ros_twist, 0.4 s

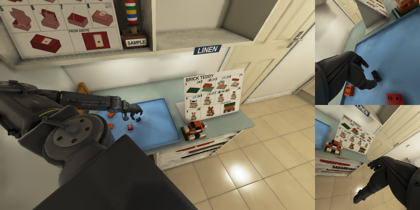R 350 -240 366, 0 0 -100, 92 39 0, 81, tips 13 -10 103, 18 89 104, 3 90 105, -11 90 102, -24 88 86. L 308 417 55, 0 0 -100, -100 8 0, 27, tips 13 -12 104, 13 -66 105, 6 -37 63, -8 -34 55, -18 -32 50. Base. Head 43 49. Camera 108 53 612, 48 45 -75, 68 -73 0

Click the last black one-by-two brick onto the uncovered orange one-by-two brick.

right_twist: {linear: {x: 0.000, y: 0.000, z: 0.000}, angular: {x: 0.00, y: 0.00, z: 0.00}}
right_gripper: {position: 0.081}
right_thumb: {thumb_x: 0.000, thumb_y: 0.000, thumb_z: 0.000}
right_index: {index_x: 0.000, index_y: 0.000, index_z: 0.000}
right_middle: {middle_x: 0.000, middle_y: 0.000, middle_z: 0.000}
right_ring: {ring_x: 0.000, ring_y: 0.000, ring_z: 0.000}
right_little: {little_x: 0.000, little_y: 0.000, little_z: 0.000}
left_twist: {linear: {x: -0.002, y: 0.000, z: -0.050}, angular: {x: 0.00, y: 0.00, z: 0.00}}
left_gripper: {position: 0.027}
left_thumb: {thumb_x: 0.000, thumb_y: 0.000, thumb_z: 0.000}
left_index: {index_x: 0.000, index_y: 0.000, index_z: 0.000}
left_middle: {middle_x: 0.000, middle_y: 0.000, middle_z: 0.000}
left_ring: {ring_x: 0.000, ring_y: 0.000, ring_z: 0.000}
left_little: {little_x: 0.000, little_y: 0.000, little_z: 0.000}
cmd_vel: {linear: {x: 0.000, y: 0.000}, angular: {z: 0.000}}
head: {pan: 0.00, tilt: 0.00}
